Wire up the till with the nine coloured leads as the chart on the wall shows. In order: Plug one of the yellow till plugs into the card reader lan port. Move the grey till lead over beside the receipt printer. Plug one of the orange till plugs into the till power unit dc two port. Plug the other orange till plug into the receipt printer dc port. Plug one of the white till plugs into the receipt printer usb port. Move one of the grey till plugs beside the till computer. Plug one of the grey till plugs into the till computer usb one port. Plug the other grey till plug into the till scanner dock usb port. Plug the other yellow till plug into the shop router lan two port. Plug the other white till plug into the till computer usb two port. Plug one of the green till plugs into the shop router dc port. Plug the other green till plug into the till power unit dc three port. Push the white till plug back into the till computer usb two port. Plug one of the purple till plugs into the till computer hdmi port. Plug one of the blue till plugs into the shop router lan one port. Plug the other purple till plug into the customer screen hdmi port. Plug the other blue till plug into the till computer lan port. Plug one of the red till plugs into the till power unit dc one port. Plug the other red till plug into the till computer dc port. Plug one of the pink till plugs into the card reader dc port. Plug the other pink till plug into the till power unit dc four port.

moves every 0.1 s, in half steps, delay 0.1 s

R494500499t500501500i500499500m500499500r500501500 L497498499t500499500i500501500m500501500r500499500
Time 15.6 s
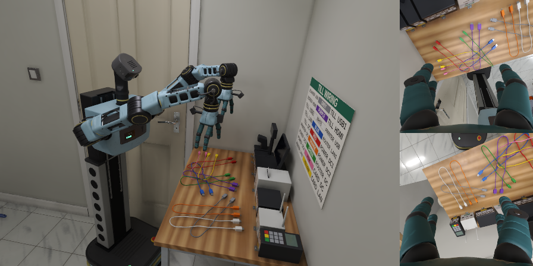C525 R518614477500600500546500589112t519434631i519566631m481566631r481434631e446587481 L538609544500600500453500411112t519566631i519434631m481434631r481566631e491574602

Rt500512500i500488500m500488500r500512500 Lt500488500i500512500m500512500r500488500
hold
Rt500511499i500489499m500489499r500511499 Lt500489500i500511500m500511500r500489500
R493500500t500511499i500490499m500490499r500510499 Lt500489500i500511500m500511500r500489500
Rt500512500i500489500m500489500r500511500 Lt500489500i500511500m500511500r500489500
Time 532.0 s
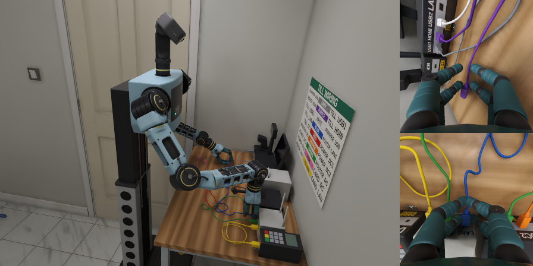C525 R568691457501600499509501600000t519496631i519505631m481513631r481486630e498628429 L558695578580559493440578481012t519514631i519486631m481486631r481514631e446631592

L484474499503496522500
L494472499506492544500
L512474499507490563500
L523476501506488576500
L528480505505490584500
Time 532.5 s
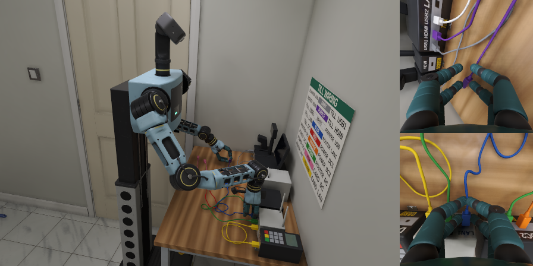C525 R568691457501600499509501600000t519496631i519505631m481513631r481486630e498628429 L557691578564577498424562481012t519514631i519486631m481486631r481514631e451633594

L528482509502494587500
L525484512500498585500
L524484513499498579500
L520486511499498562500
L515490507498498540500
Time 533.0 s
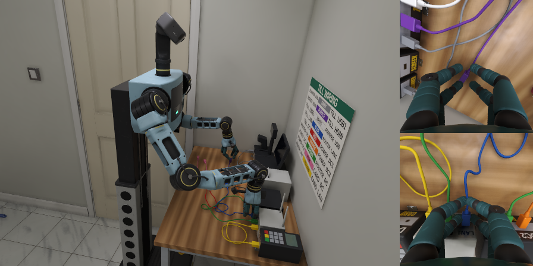C525 R568691457501600499509501600000t519496631i519505631m481513631r481486630e498628429 L560688580512599501403512478012t519514631i519486631m481486631r481514631e481639596

L508496502499500520500
hold
hold
hold
L503504501497516499500t500504500i500496500m500497500r500504500
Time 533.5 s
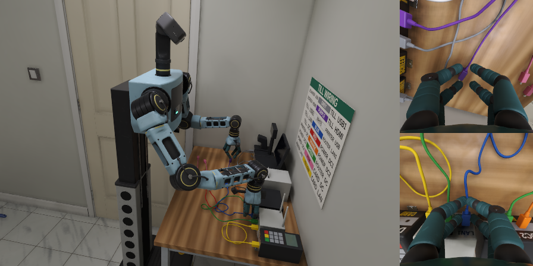C525 R568691457501600499509501600000t519496631i519505631m481513631r481486630e498628429 L560687580500600500403500478012t519514631i519486631m481486631r481514631e487639595

L502508503494534499500
L501512504493550500500i500497500m500497500
L500514507493558500500
L499518506491562501500
L501522504491560501500
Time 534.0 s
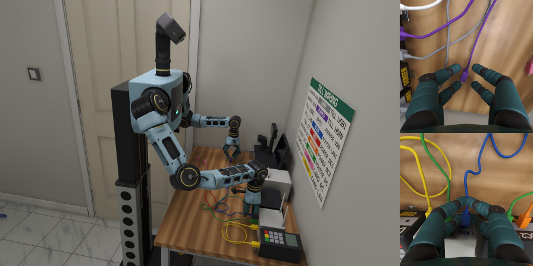C525 R568691457501600499509501600000t519496631i519505631m481513631r481486630e498628429 L560689581500600497400500505019t519518631i519482631m481483631r481517631e487637600

L501534504492544503500
L502542503496528501500
L501534502
L502520499
hold
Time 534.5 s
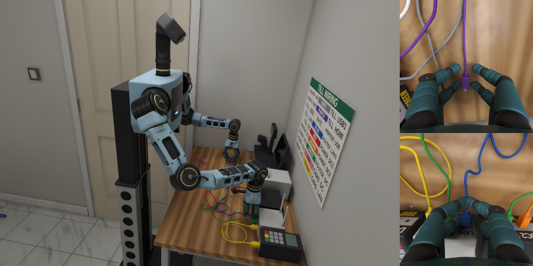C525 R568691457501600499509501600000t519496631i519505631m481513631r481486630e498628429 L560695582498600493405500531019t519518631i519482631m481483631r481518631e487636602

hold
L503502501
hold
L506502501
L508506502
L512506499
L513502498
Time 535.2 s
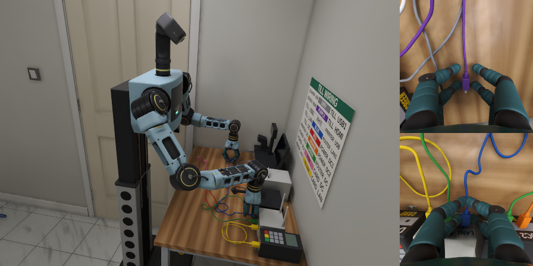C525 R568691457501600499509501600000t519496631i519505631m481513631r481486630e498628429 L560696582498600493405500531019t519518631i519482631m481483631r481518631e488636602

L515498497
L517494496
L517494496
L518494495
L518496495
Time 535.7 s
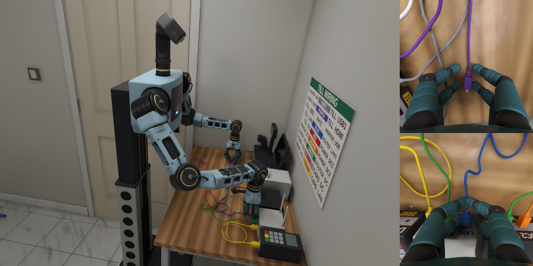C525 R568691457501600499509501600000t519496631i519505631m481513631r481486630e498628429 L563695581498600493405500531019t519518631i519482631m481483631r481518631e491636601

L520496494
L520500494
L521500495
L521502495
L518502495
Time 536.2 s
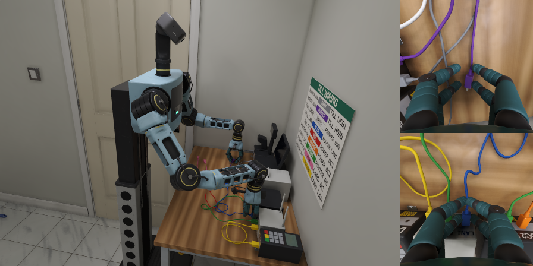C525 R568691457501600499509501600000t519496631i519505631m481513631r481486630e498628429 L567695580498600493405500531019t519518631i519482631m481483631r481518631e494636600

L517504496
hold
L506502498
hold
hold
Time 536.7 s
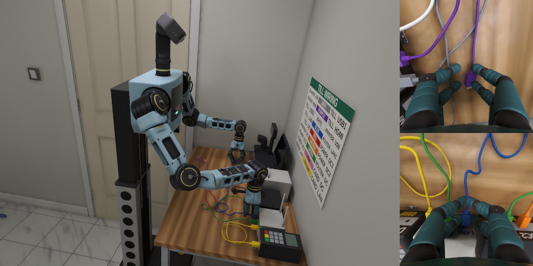C525 R568691457501600499509501600000t519496631i519505631m481513631r481486630e498628429 L568695580498600493405500531019t519518631i519482631m481483631r481518631e496636599

hold
hold
L503502498
hold
hold
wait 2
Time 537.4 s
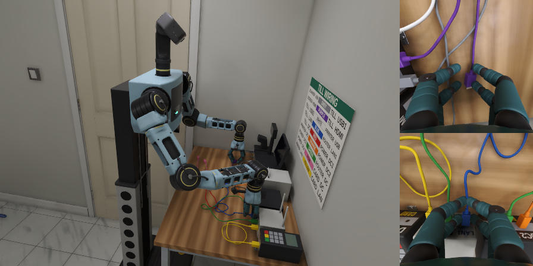C525 R568691457501600499509501600000t519496631i519505631m481513631r481486630e498628429 L568695579498600493405500531019t519518631i519482631m481483631r481518631e496636599

hold
L504502499497500502500
L507502500
L509502496497500502500r500500501
L513504494
L513506491
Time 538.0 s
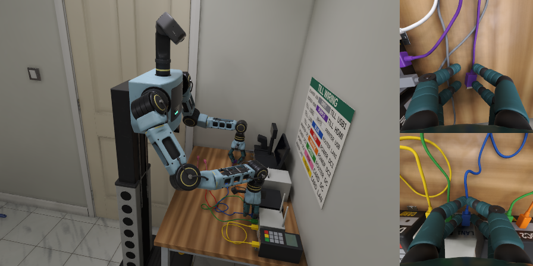C525 R568691457501600499509501600000t519496631i519505631m481513631r481486630e498628429 L570695579497600492405500531019t519518631i519483631m481483631r481519632e497636599

L512508489r500498500
L510508490
Lr500499500
hold
hold
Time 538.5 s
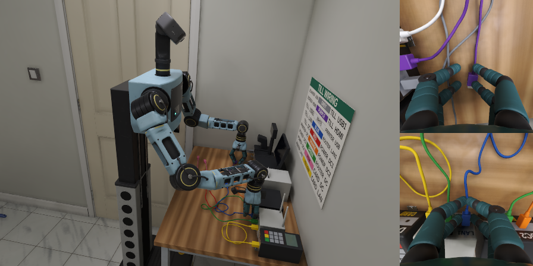C525 R568691457501600499509501600000t519496631i519505631m481513631r481486630e498628429 L571695578497600492405499530019t519518631i519483631m481483631r481517631e499636598

L504508499497500499500
hold
hold
Lr500500501
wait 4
Lr500502502
L500508500t500495500i500504500m500505500r500497501
L496506501500506500500r500496501
L491506501500510500500t500495500i500504500m500505500r500496500
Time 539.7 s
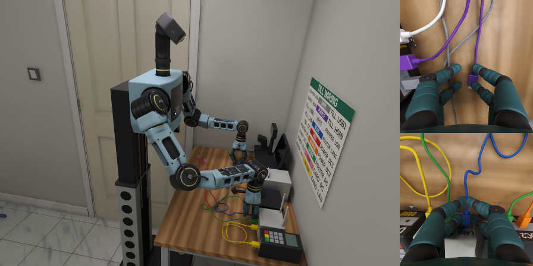C525 R568691457501600499509501600000t519496631i519505631m481513631r481486630e498628429 L570695578497600492405500531013t519514631i519485631m481486631r481515631e498636598

L490506502500514500500t500495500i500504500m500505500r500496500
L488504504502514499500t500495500i500504500m500505500r500496500
L487502502502514499500t500495500i500504500m500505500r500496500
L488502501502512499500t500495500i500504500m500505500r500497501
Lt500495500i500504500m500505500r500497501
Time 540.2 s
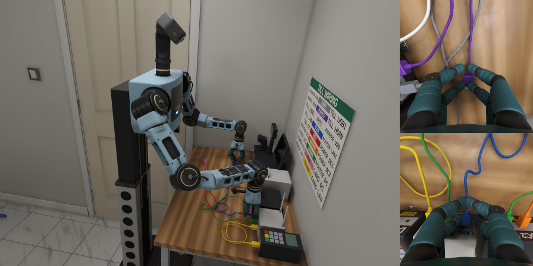C525 R568691457501600499509501600000t519496631i519505631m481513631r481486630e498628429 L567695578497600493409500540000t519506631i519491631m481492631r481507630e496636600

L498502501t500495500i500504500m500503500r500497501
Lt500495500i500505500m500500499r500496500
Lt500495500i500506500r500495500
Li500507499m500501499r500495500
Li500509499r500495500
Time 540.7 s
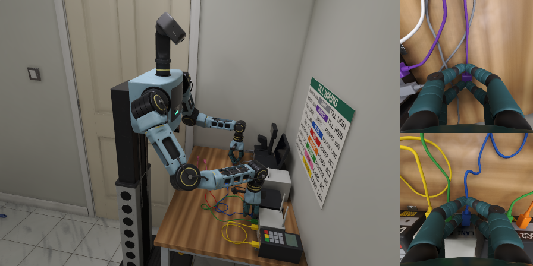C525 R568691457501600499509501600000t519496631i519505631m481513631r481486630e498628429 L567695578497600494409500541000t519504633i519492633m481490632r481504632e495636601

Lt500490495i500514493m500513495r500490495
Lt500480488i500529482m500528484r500476484
Lt500472481i500539470m500538473r500466473
Lt500474482i500538471r500467474
Lt500474482i500539470m500538473r500467474
Lt500473482i500540469m500538472r500466473
Lt500473481i500540467m500539470r500466471
Lt500472480i500541466m500540469r500465470
Li500542465m500540468r500464469
Lt500471479i500543464m500541467r500463468
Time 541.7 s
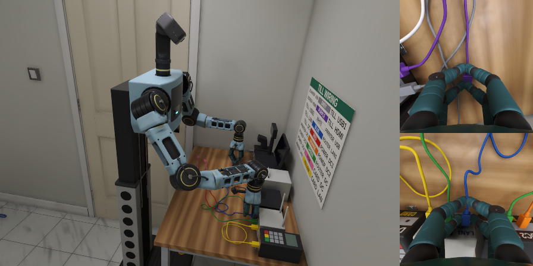C525 R568691457501600499509501600000t519496631i519505631m481513631r481486630e498628429 L567695578497600493409500541000t519502631i519493633m481492632r481501630e495636600

Lt500471479i500543463m500542466r500463467
Lt500471479
Lt500471479
Lt500471479
Lt500471479
Lt500471479
Lt500471479
Lt500471479
Lt500471479
Lt500471479
Lt500471479
Lt500471479
Lt499471479
Lt499471479
Lt500471479
Lt500471479
Lt500471479
Lt500471479
Lt500471479
Lt500471479
Lt500471479
Lt500471479
L502502499t500474481i500540467m500538470r500466471
L499502498t500490491i500522484m500521486r500484487
L497502499503500501500t500510498i500498496m500498497r500508498
L496504498504500499500t500517500i500488499m500488500r500517501
L495504496506500498500
L497506495506500498500
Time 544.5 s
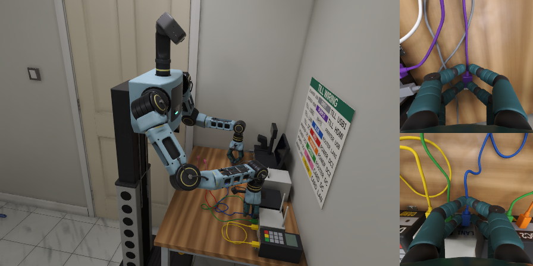C525 R568691457501600499509501600000t519496631i519505631m481513631r481486630e498628429 L566695578498600495409500541015t519517631i519486631m481485631r481514630e494636601

L499508496506500498500r500506500
L502510499i500498500r500503500
L502512499505500497500r500501500
L502512499505500497500
L503512498
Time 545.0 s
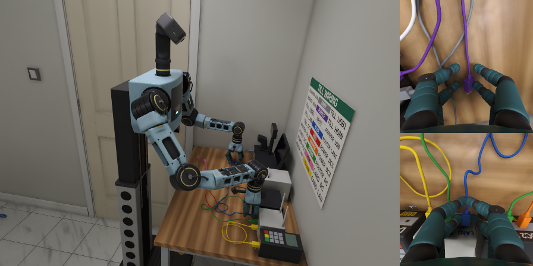C525 R568691457501600499509501600000t519496631i519505631m481513631r481486630e498628429 L565697578500600499409500541022t519520631i519481631m481481631r481520631e493636600

L504510499
L503508501503500501500
L503504501
hold
hold
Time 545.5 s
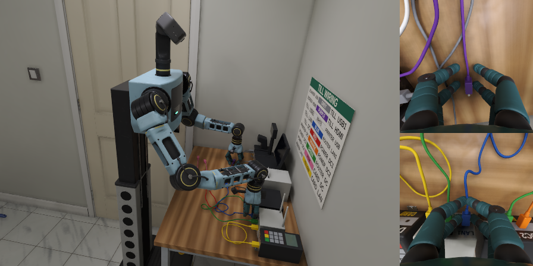C525 R568691457501600499509501600000t519496631i519505631m481513631r481486630e498628429 L566698578500600501409500541022t519520631i519481631m481481631r481519631e493636600

L501496502496492501500
L498490504491486504500
L496488505489486505500
L493488505489492505500
L492492506491498504500
L489494505
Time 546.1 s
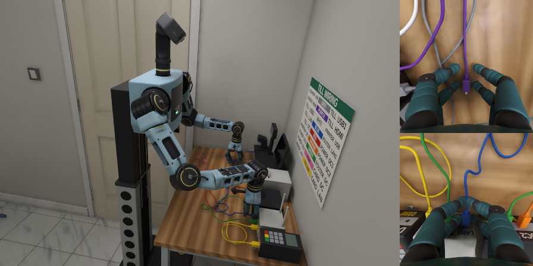C525 R568691457501600499509501600000t519496631i519505631m481513631r481486630e498628429 L564696579498600495406500535022t519520631i519481631m481481631r481519631e492636601

L489494505
L489494505
L489494505
L489494505
L488496504
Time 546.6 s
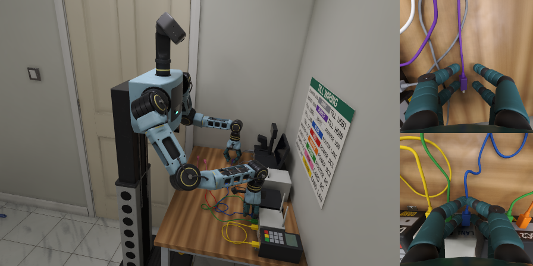C525 R568691457501600499509501600000t519496631i519505631m481513631r481486630e498628429 L562695580497600493406500535022t519520631i519481631m481481631r481519631e489636602

L486498505
L485502506
L485504506
L486506507
L489506505
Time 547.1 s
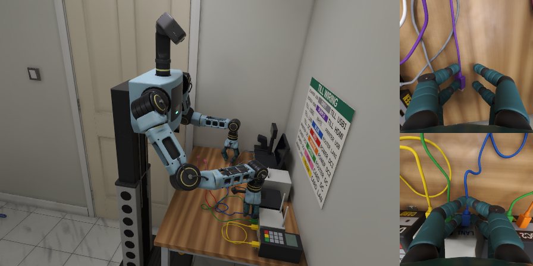C525 R568691457501600499509501600000t519496631i519505631m481513631r481486630e498628429 L558694581497600493406500535022t519520631i519481631m481481631r481519631e486635604

L491506504
L492506503
hold
hold
hold
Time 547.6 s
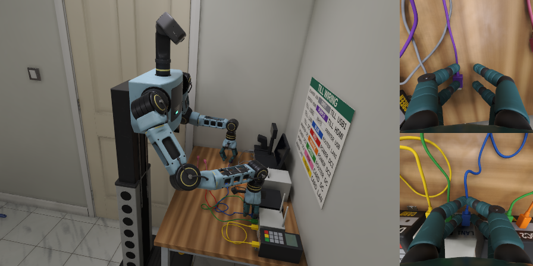C525 R568691457501600499509501600000t519496631i519505631m481513631r481486630e498628429 L556695582498600493406500535022t519520631i519481631m481480631r481519631e484635604

hold
L508502497t500495500i500505500m500506500r500495500
L514504495503498501500
L517504493t500495500i500505500r500495500
L519504492t500495500i500505500m500506500r500495500
L520504491t500495500i500505500m500505500r500495500
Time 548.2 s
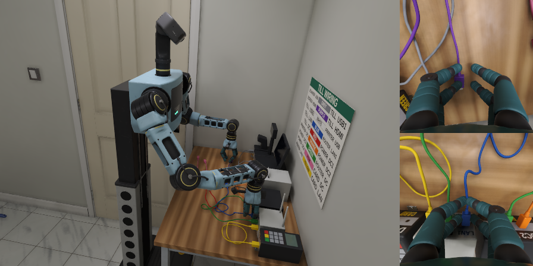C525 R568691457501600499509501600000t519496631i519505631m481513631r481486630e498628429 L557695581498600494406500535012t519514631i519486631m481486631r481514631e486636604

L522502492502500499500t500495500i500505500m500504500r500495500
L517502493t500495500i500505500m500503501r500495500
Lt500495500i500505500m500503501r500495500
Lt500495500i500505500m500503501r500495500
Lt500497499i500505498m500504499r500494498
